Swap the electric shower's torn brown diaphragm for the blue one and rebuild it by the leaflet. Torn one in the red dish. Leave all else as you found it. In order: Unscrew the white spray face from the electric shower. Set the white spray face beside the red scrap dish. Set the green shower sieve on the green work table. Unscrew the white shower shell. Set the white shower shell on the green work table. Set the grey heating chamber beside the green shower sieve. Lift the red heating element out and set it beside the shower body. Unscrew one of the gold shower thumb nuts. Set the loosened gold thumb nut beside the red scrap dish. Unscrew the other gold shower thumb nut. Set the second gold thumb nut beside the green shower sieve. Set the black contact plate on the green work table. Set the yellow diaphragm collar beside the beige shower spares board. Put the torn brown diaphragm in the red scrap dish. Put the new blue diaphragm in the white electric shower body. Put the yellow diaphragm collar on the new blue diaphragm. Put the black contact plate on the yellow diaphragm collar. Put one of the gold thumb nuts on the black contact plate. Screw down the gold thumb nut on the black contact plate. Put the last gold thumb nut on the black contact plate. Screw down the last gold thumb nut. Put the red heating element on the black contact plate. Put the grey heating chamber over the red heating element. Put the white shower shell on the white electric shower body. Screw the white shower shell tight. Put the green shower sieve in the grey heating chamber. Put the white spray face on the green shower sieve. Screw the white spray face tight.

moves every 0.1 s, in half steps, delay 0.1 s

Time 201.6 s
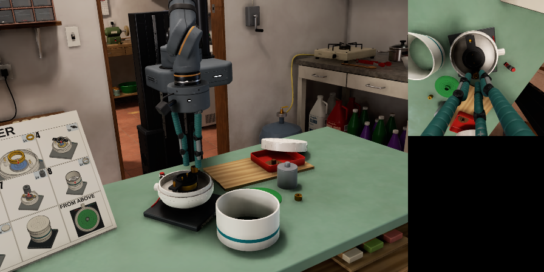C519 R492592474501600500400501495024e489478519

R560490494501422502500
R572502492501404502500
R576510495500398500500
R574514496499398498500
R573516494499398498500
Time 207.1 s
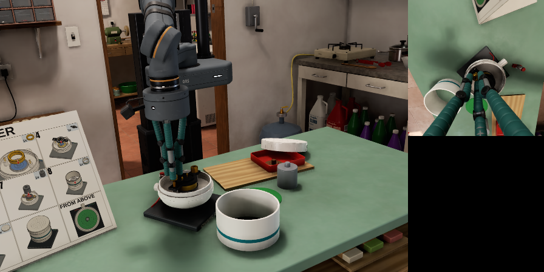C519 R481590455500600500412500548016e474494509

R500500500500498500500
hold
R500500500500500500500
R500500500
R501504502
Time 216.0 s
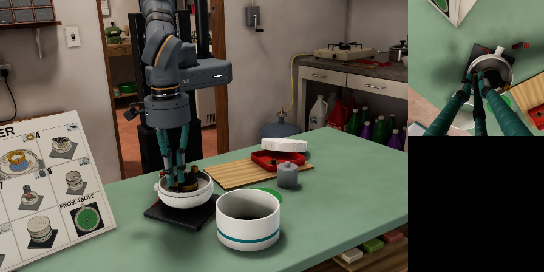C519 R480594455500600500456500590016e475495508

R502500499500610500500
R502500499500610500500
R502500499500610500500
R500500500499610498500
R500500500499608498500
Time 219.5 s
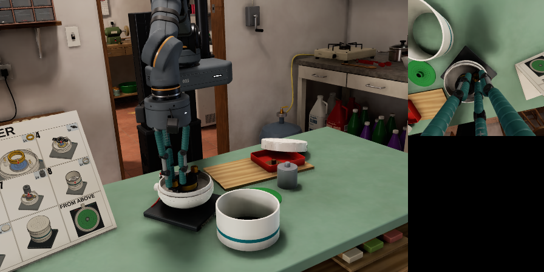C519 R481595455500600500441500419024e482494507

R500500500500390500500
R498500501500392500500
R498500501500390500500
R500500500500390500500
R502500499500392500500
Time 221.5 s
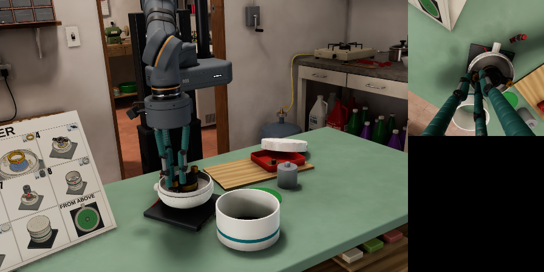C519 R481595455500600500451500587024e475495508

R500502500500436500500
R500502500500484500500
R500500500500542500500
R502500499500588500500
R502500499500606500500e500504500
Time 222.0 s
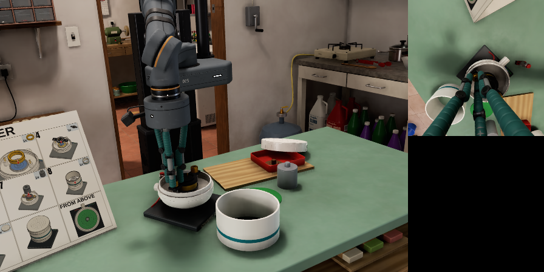C519 R480595455500600500423500564016e475495508

R502500499500610500500
R502500499499610498500
R502500499499610498500
R502500499500610500500
R502500499502610499500
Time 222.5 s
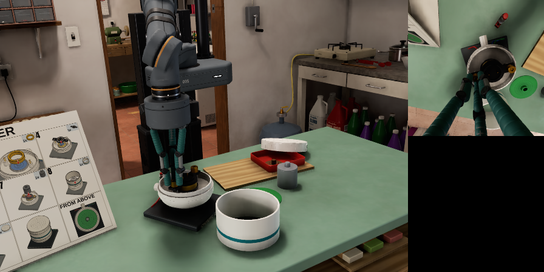C519 R480595455500600500516500599016e475495508

R502500499499610498500
R502500499499610498500
R502500499499610498500
R502500499500610500500
R502500499500608500500
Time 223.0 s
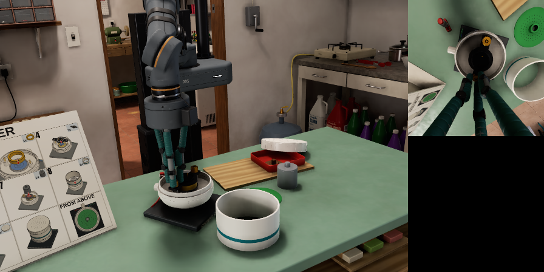C519 R480595455500600500594500535016e477494507

R502500499500608500500
R502500499500610500500
R500500500500610500500
R500500500498610501500
R500500500498610501500
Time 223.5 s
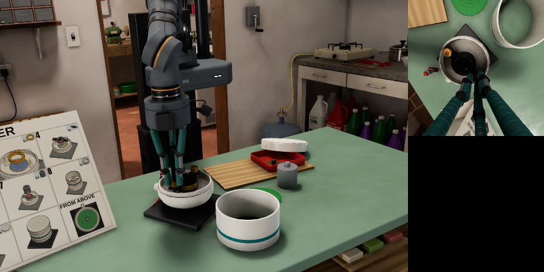C519 R481595455500600500577500437016e479494507

R500500500500610500500
R500500500500610500500
R501500502500610500500
R501500502500610500500
R501500502500608500500e503498501
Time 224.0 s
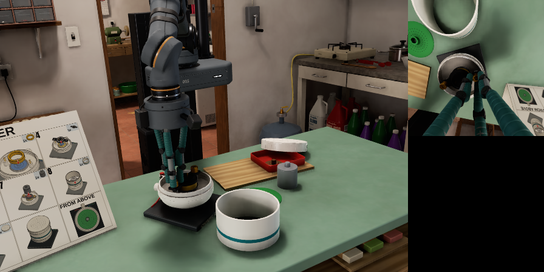C519 R480595455500600500484500401016e482494507

R501500502500608500500
R501500502500610500500
R501500502500610500500
R501500502500610500500
R501500502500602500500
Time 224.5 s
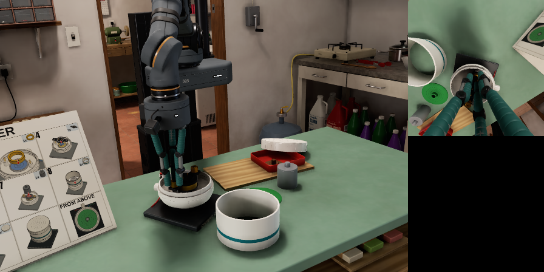C519 R480595455500600500411500455016e483495508

R501500502500564500500
hold
hold
hold
R503500501502454499510
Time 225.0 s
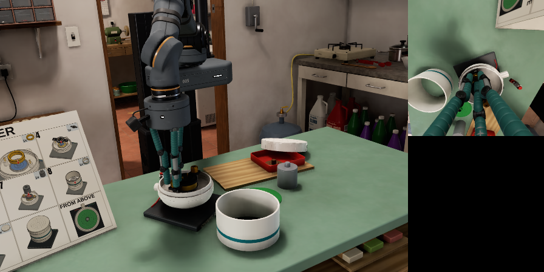C519 R480595455500600499401500513016e485496508

R503500501502406499508
R503500501500390500500
R500500500498390501500
R498500501500390500500
R497500499500390500500
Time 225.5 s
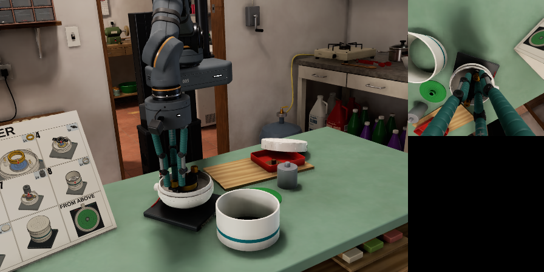C519 R481595455500600500419500441024e483495508

R499500498500390500500
R500500500500390500500
R500500500500392500500
R500500500500392500500
R499500498502390499500
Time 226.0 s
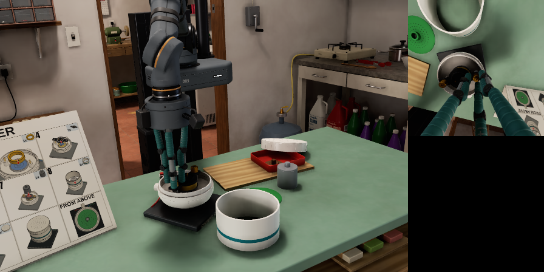C519 R481595455500600500511500401024e481494507

R500500500502390499500
R500500500499390498500
R500500500499390498500
R500498500500390500500
R500500500500392500500
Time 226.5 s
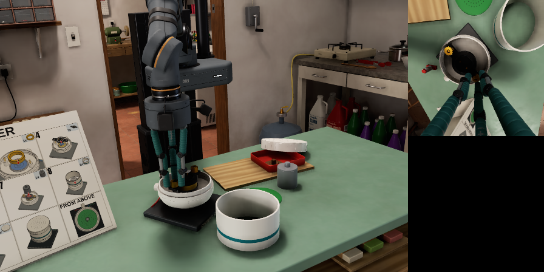C519 R481595455500600500592500460024e479494507

R500500500500392500500
R500500500500390500500
R500500500500390500500
R500500500500398500485
R500500500500436500500
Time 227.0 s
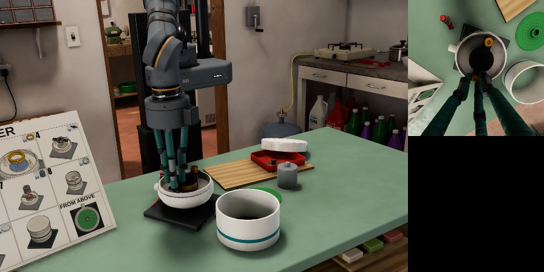C519 R481595455500600499580500559024e477494507

R500500500502484499500
R500500500502538499500
R502500499500582500500
R502500499500600500500
R502500499500602500500
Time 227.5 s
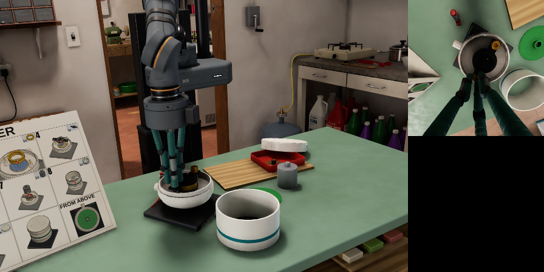C519 R480595455500600500582500557016e477494507

R502500499500602500500
R502500499500600500500
R502500499500600500500e500500500
R502500499500602500500
R500500500500602500500
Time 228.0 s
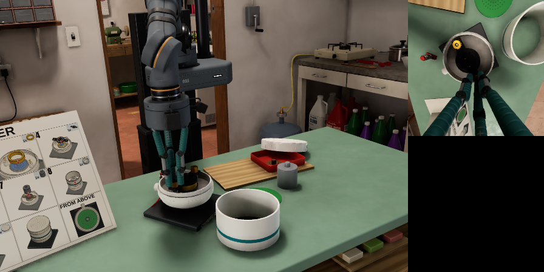C519 R480595455501600500597499474016e478494507

R500500500500600500500
R500500500500600500500
R500500500500602500500
R500498500500602500500
R500498500500602500500
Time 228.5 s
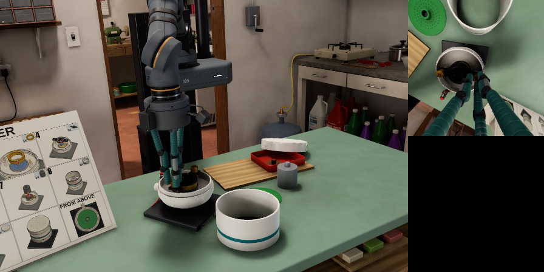C519 R481595455500600500525499403016e480494507

R501498502500604500500
R501500502500606500500
R503500501500606500500
R502500499502606499500
R500500500502606499500
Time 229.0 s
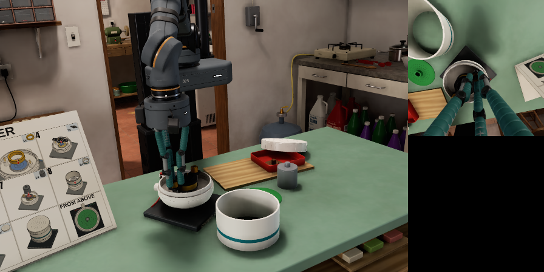C519 R481595455500600499435500424016e483494507

R501500502500604500500
R503498501500604500500
R502498499500598500500
R500500500500564500500
hold
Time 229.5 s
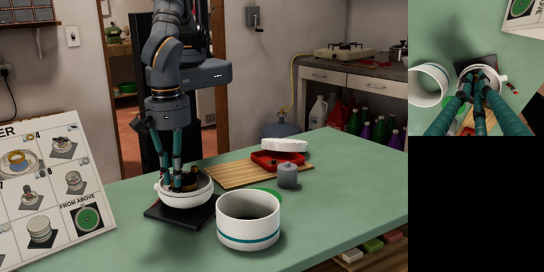C519 R481595455500600500400500507016e485496508

hold
hold
R501498502502502499510
R501498502502502499509
hold
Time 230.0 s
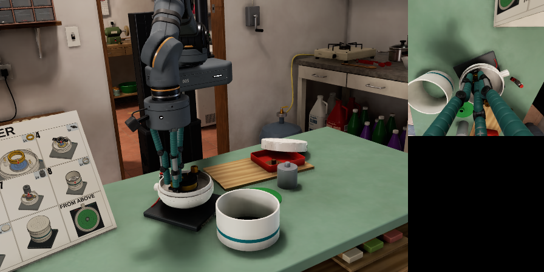C519 R480595455500600500402500518016e485496508

R501500502
hold
hold
hold
hold
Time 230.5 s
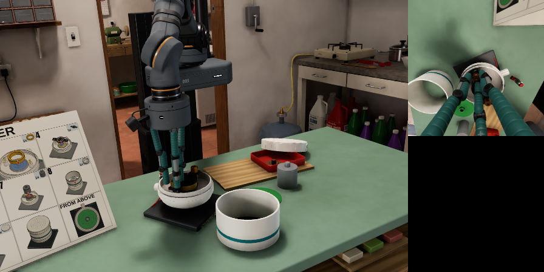C519 R481595455500600500402500519025e485496508

R500478500
R498460501498494501505
R494460514498470501500
R490472532500440500500
R486482543502418499500
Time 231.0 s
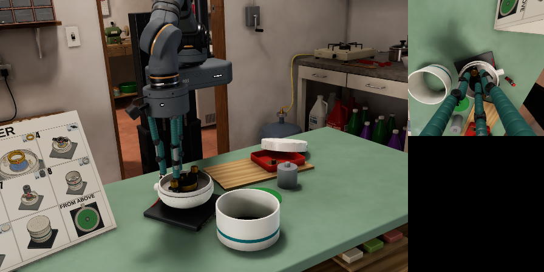C519 R480588457500600499400500502030e485491511

R484490548502404499500
R484496551501398502500e483458524
R484498551501398502500
R484500551502398499500
R484504551502398499500
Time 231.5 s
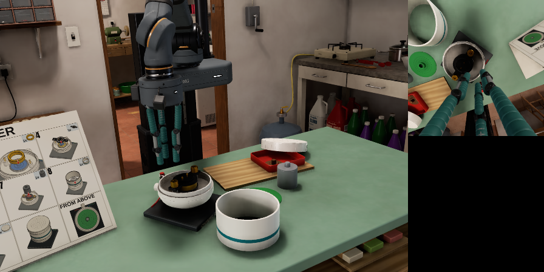C519 R475586471500600499438499422030e481479518

R484508551502396499500
R484510551502398499500
R484514551502398499500
R484520551502398499500
R484532551500398500500
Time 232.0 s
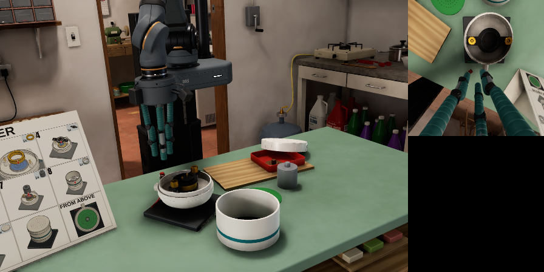C519 R471589485500600500531500405030e476473524

R484540548500404500500
R489542535502432499500
R495540521502460499500
R498530510500482500500
R501518502500496500500
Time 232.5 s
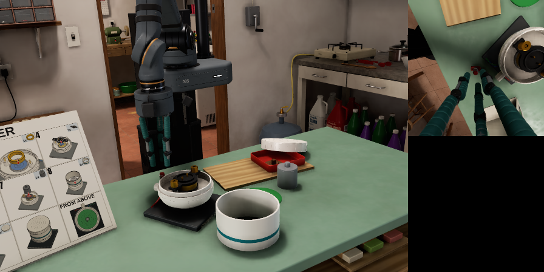C519 R468600495501600500582500443030e472474523

R500508500
hold
hold
hold
R500518500
R498536501500502500500
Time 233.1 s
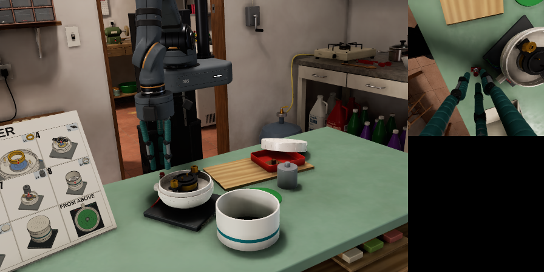C519 R468602495501600500582500443030e471476521

R498542501
R500538500
R500530500
R500518500498500501477
R500508500
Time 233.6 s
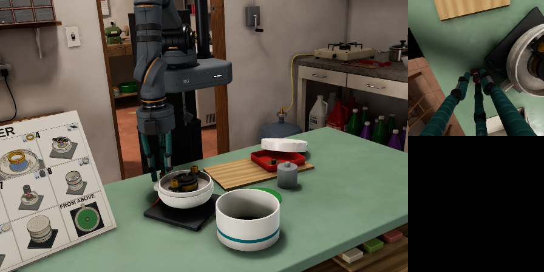C519 R468611495501600501582500443030e470483515

R500502500500498500500
R500500500
hold
hold
hold
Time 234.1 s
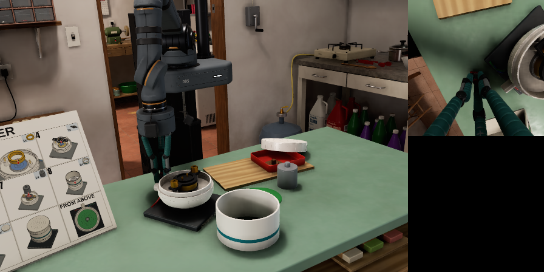C519 R468612495500600500582500443015e470483514

hold
R500484500
R500462500
R504432494500504500500
R508408485500510500500
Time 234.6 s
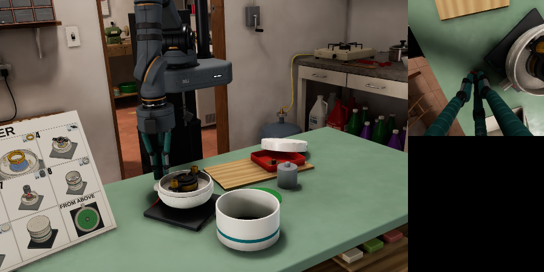C519 R468610495500600500582500443014e471480517

R520400469503520501500
R532404450503532501500
R546424427502546499500
R554448413500556500500
R558480407500560500500
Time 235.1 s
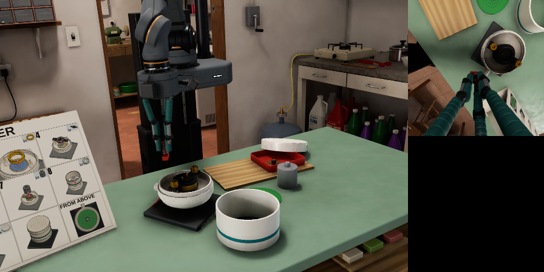C519 R474584484500600500566500425014e478470527

R556506413498556501500
R539524437498540501500
R520528465497522499500
R509524486497510499500
R501516497
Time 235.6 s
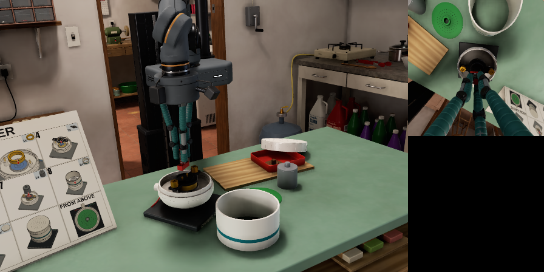C519 R486585465500600501530501405014e485482515

hold
hold
hold
R500502500
R500506500500502500500
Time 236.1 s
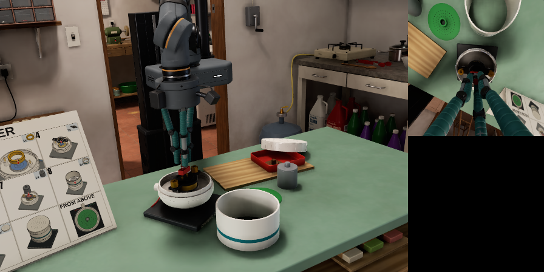C519 R486587465500600500528500404014e486483515

R502508499500504500500
R502510499
R499510498
R500510500
R500510500
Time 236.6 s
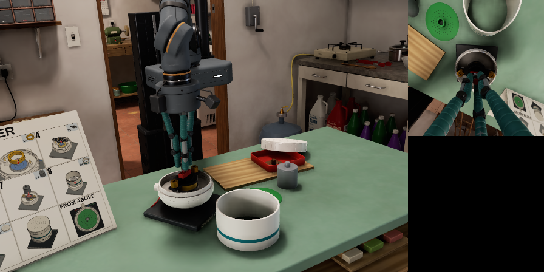C519 R486589465500600500527500404014e486484514

R500510500
R500510500
R500512500
R500516500
R500520500
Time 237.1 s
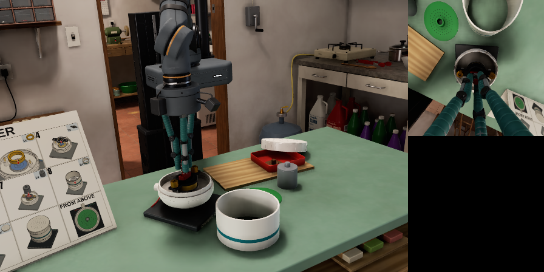C519 R486591465500600500527500404014e486485513

R500524500
hold
R500524500500500500500
hold
R500504496
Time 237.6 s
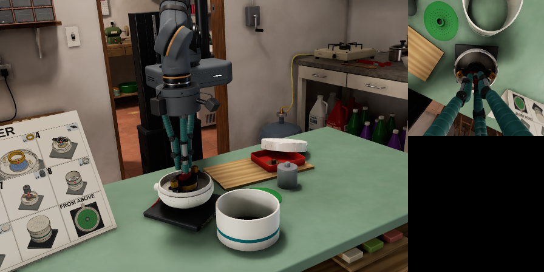C519 R486591465500600500527499404014e486485513

R501504497
hold
hold
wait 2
R500502500
R500500500
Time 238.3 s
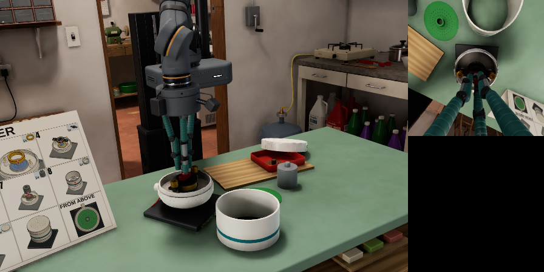C519 R486591465500600500527500404014e486485513

hold
R500498500
hold
hold
R500498500500500500510
R500498500500500500509
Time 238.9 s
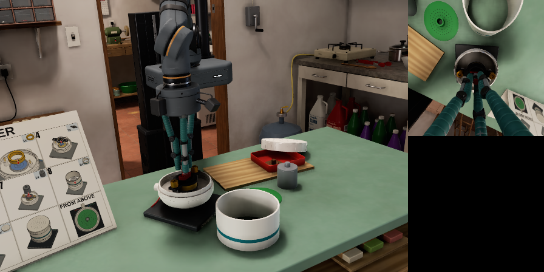C519 R486591465500600500527500404014e486484514

hold
hold
hold
hold
R500472500
R502444499500500500540
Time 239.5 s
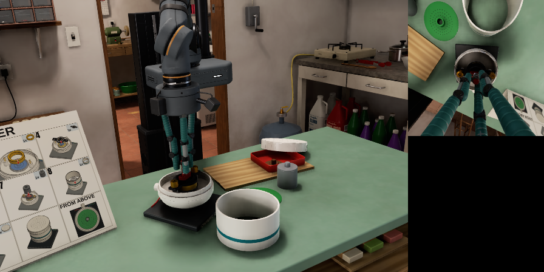C519 R486591465500600500527500404023e486484514

R508442503500496500540
R520456508500490500540
R555472519500474500540
R589488533503458501500
R613504541503448501500
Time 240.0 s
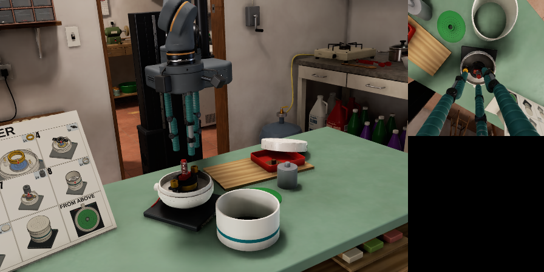C519 R492578467501600499536499407047e489478519

R621514543500442500500
R620522546500442500500
R618526545500444500500
R620530544500442500500
R619536542502442499500
